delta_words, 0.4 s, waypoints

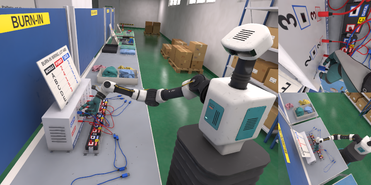R -312 595 872, -60 0 -80, -1 100 0, 14, tips 15 26 125, 15 67 125, 7 44 73, -10 41 63, -21 39 58. Base. Camera 1619, 3 44 90, 100 -8 0

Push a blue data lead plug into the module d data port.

R right 65 up 8 away 62 open 4t500497500i500502500m500499502r500499503l500500501 B500500500
